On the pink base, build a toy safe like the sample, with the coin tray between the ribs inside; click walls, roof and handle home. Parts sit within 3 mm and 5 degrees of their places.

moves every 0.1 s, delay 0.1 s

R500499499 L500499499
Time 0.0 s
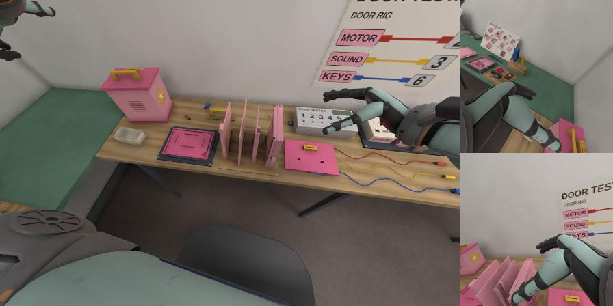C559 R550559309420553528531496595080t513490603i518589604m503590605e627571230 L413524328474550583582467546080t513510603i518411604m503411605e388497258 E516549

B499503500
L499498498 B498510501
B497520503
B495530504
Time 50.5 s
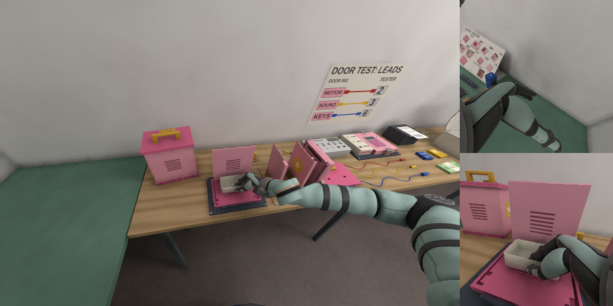C542 R511622336433575499492494599000t513533605i521543606m505544605e610576286 L380530277442550564555467577080t513510603i518411604m503411605e387503203 E490532

R500502499
hold
hold
R500499499
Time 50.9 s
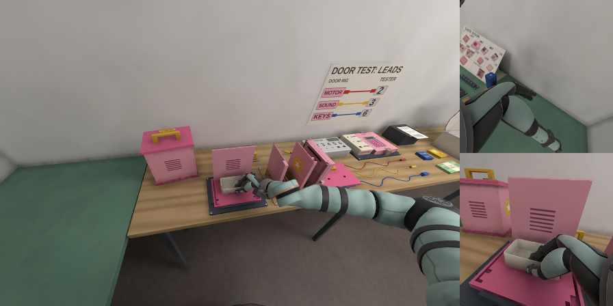C542 R511623336433575499492494599000t513533605i521543606m505544605e610577286 L380530277442550564555467577080t513510603i518411604m503411605e387503204 E490532

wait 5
R500500499
hold
hold
Rt501508498i499496499m500496499
Rt500503499i500499499m500499499
Rt500499500i500501500m500501500
Rt500498500
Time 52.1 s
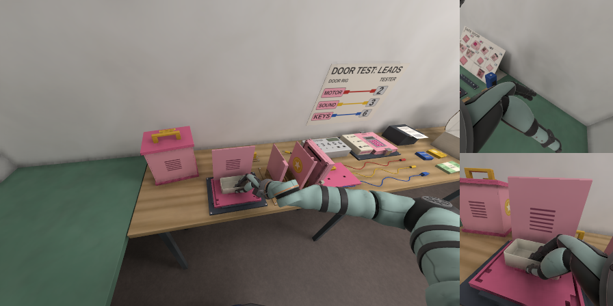C542 R511624336433575499492494599000t513532605i521544606m506544606e610577286 L380530277442550564555467577080t513510603i518411604m503411605e387503204 E490532

Rt500498500i501505501m500502500
Rt500498500i500505501m500503500
Rt500495499i501510500m500507500
Rt500490500i500516498m500513500
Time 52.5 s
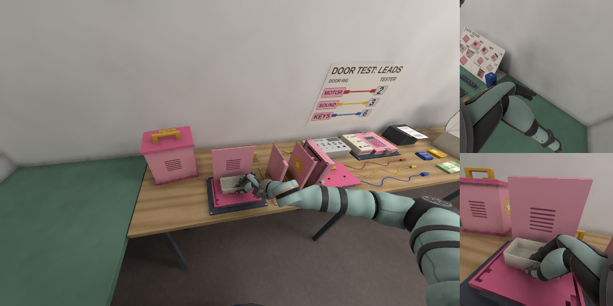C542 R511624336433575499492494599003t513530605i521544606m506546605e610577286 L380530277442550564555467577080t513510603i518411604m503411605e387503204 E490532

Rt500492500i500515499m500514500
Ri499508499m500507500
hold
hold
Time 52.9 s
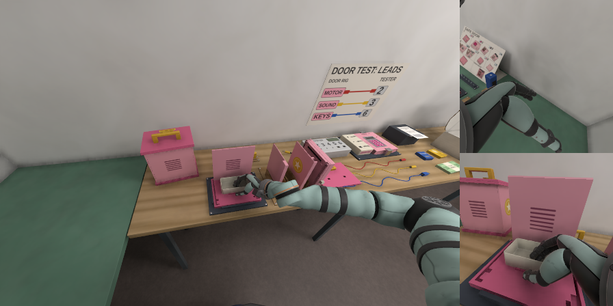C542 R511624336433575499492494599025t513521605i520559605m506559605e610577286 L380530277442550564555467577080t513510603i518411604m503411605e387503204 E490532

Ri500499500m500499500
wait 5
R501490499t500501499i500499500m500499500
R501479499e502483506
R501466499t500501500
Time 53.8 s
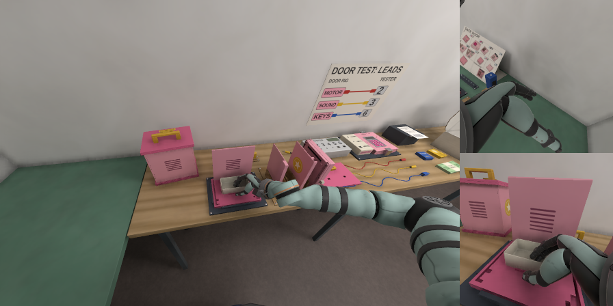C542 R512622336433575499492494599024t513521605i520558605m506558605e610576286 L380530277442550564555467577080t513510603i518411604m503411605e387503203 E490532

R502458500501498499500m500499500
R506460501504496497500
R509466502506494495500
R512472502507492494500
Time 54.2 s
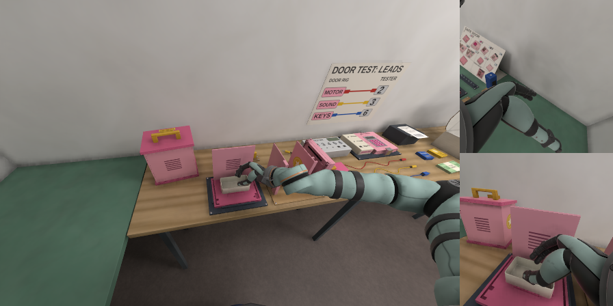C542 R513607336435576500489491599022t513522605i520557605m506557605e613563288 L380529277442550564555467577080t513510603i518411604m503411605e387503203 E490532

R515476503509491493500
R516480504510490492500
R517483504510490491500
R517484504511489491500
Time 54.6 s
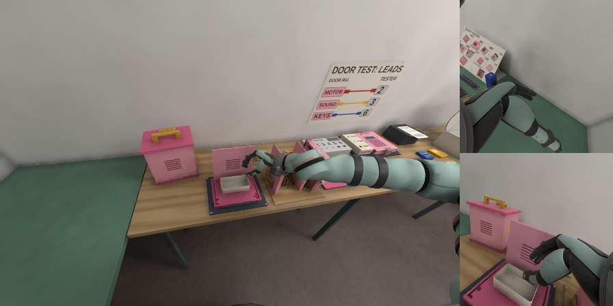C542 R519596338444583502475480595022t513522605i520557605m506557605e616551285 L380529277442550564555467577080t513510603i518411604m503411605e387503203 E490532

R517484503511489491500
R518485503511489491500
R518485504511489491500
R517485504511489491500
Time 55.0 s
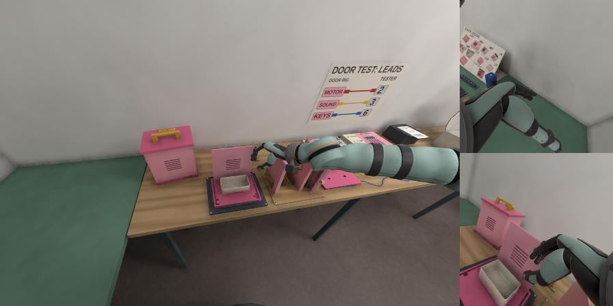C542 R527590340455589508456470585022t513522605i520557605m506557605e619542280 L380529277442550564555467577080t513510603i518411604m503411605e387503203 E490532

R517484503511489491500
R518484503511489490500
R518485503511489490500
R517485504511488491500
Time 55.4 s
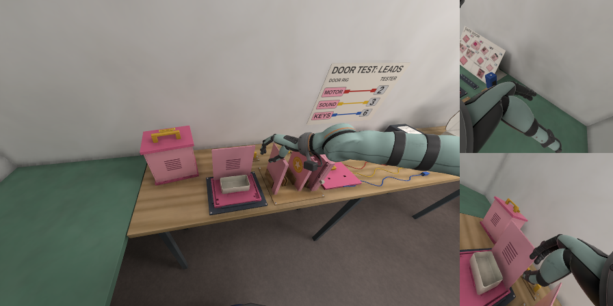C542 R535584343465592517439464570022t513522605i520557605m506557605e621534275 L380529277442550564555467577080t513510603i518411604m503411605e387503203 E490532

R517485504511488491500
R517485503511489491500
R518485503511489490500
R518485503512489490500
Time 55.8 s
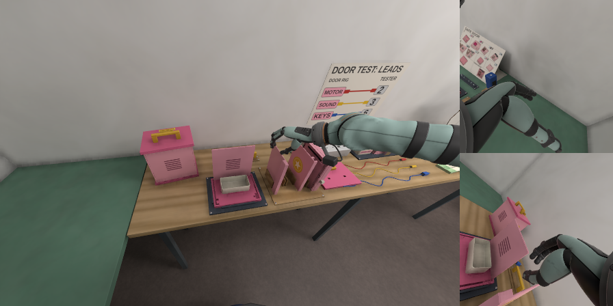C542 R543578345474593527423463552022t513522605i520557605m506557605e623532270 L380529277442550564555467577080t513510603i518411604m503411605e387503203 E490532

R517485503511489491500
R517485503511489491500
R517485503511488491500
R518485503511488491500
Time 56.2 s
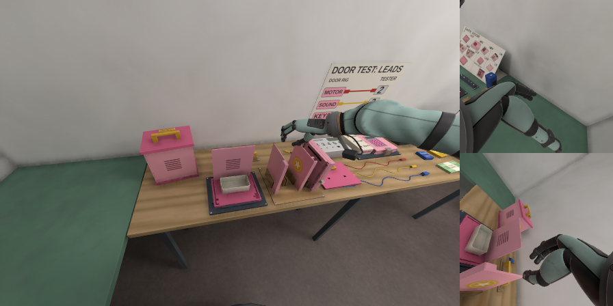C542 R551572347482590539411468532022t513522605i520557605m506557605e625531266 L380529277442550564555467577080t513510603i518411604m503411605e387503203 E490532

R518486503511489491500
R518486503512489491500
R518485503512489491500
R518486503511490491500
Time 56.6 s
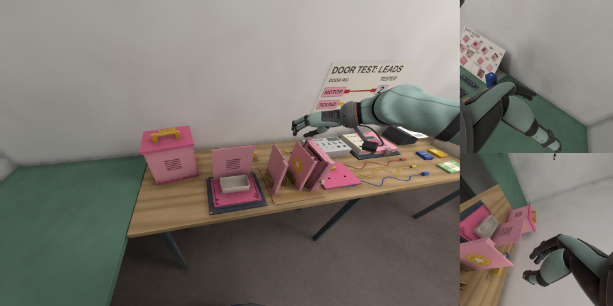C542 R560566349486584552403477511022t513522605i520557605m506557605e626530264 L380529277442550564555467577080t513510603i518411604m503411605e387503203 E490532

R517488503510490491500
R516493503510491492500
R514500503509492493500
R512509502507493494500
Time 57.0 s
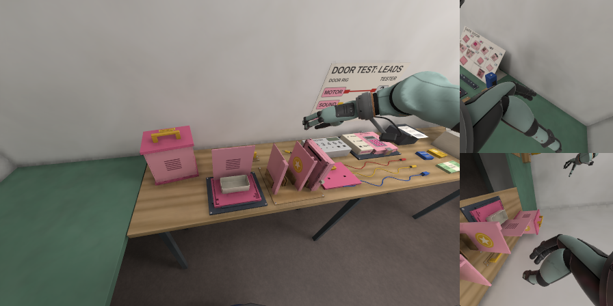C542 R567561351487577563401489493022t513522605i520557605m506557605e626530262 L380529277442550564555467577080t513510603i518411604m503411605e387503203 E490532

R510517501506494495500
R507526500504496496500
R505533500503498497500
R502541499e500506505
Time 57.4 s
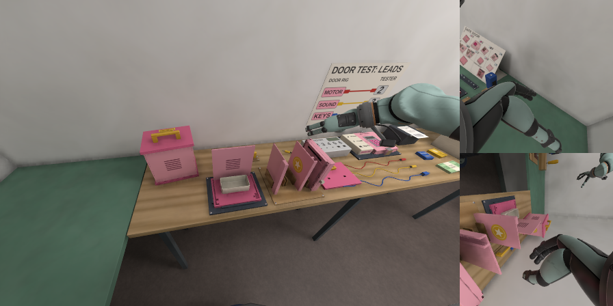C542 R572569353487572568401498483022t513522605i520557605m506557605e627531261 L380529277442550564555467577080t513510603i518411604m503411605e387503203 E490532

R501545499e499507508
R500539499500499499500
R500529498
R500518498500500500500
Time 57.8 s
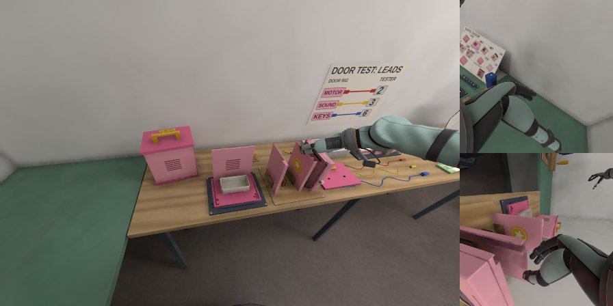C542 R572588353487571569402500482022t513522605i520557605m506557605e626534264 L380530277442550564555467577080t513510603i518411604m503411605e387503204 E490532

R500510499
R500504499
hold
hold
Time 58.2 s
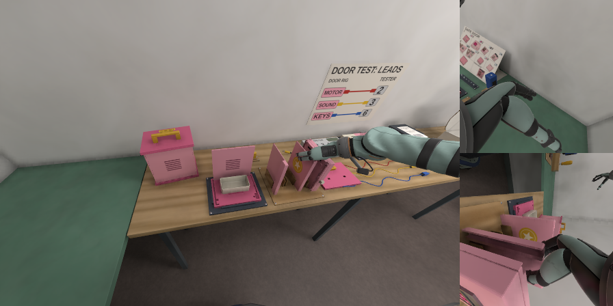C542 R572594353487571569402500482022t513522605i520557605m506557605e626536265 L380530277442550564555467577080t513510603i518411604m503411605e387503204 E490532

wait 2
Rt500503500i500498500m500498500
Rt500506500i500495500m500495500
hold
Rt500506500i500495500m500495500
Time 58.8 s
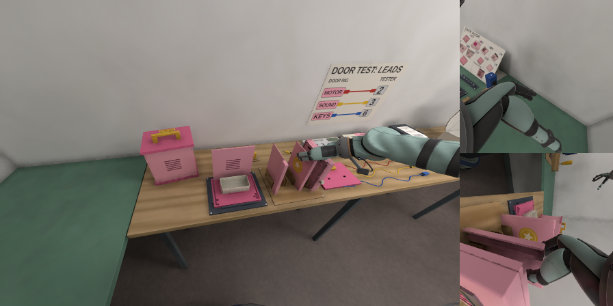C542 R572594353487571569402500482016t513525605i520554605m506554605e626536265 L380530277442550564555467577080t513510603i518411604m503411605e387503204 E490532

Rt499505500i500495500m500495500
Rt499505500i500495500m500495500
Rt500505500i500495500m500495500
Rt500506500i500495500m500495500
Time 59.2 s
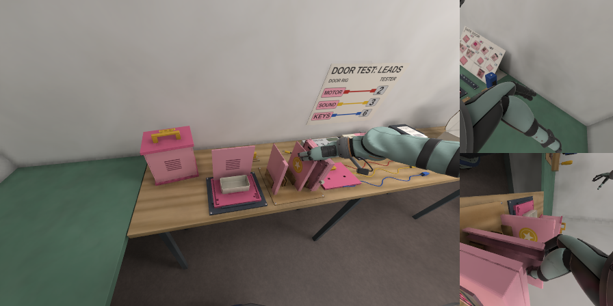C542 R572594353487571569402500482004t512531605i520548605m506548605e626536265 L380530277442550564555467577080t513510603i518411604m503411605e387503204 E490532

Rt500506500i500495500m500495500
Rt500504498i500499499m500499499
Rt501508497i499497499m499497498
Rt502513494i498496497m499495496
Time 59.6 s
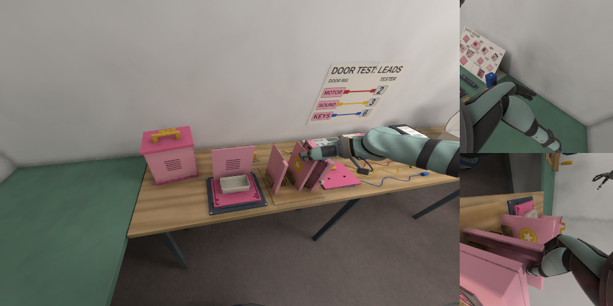C542 R572594353487571569402500482001t512532605i520546606m506546606e626536266 L380530277442550564555467577080t513510603i518411604m503411605e387503204 E490532

Rt502513495i498494498
Rt501513495i499493497m500493497
hold
hold
Ri498494498m499494497
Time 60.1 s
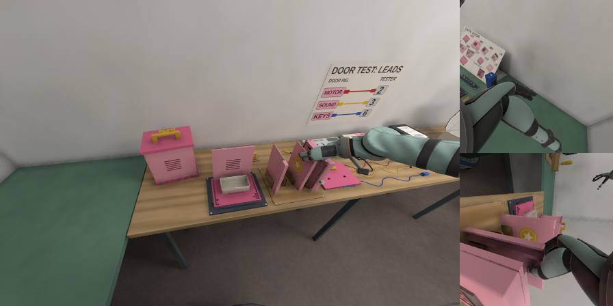C542 R572594353487571569402500482000t513534604i520546605m506546605e626536265 L380530277442550564555467577080t513510603i518411604m503411605e387503204 E490532

Rt502513495
hold
hold
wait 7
R499489499
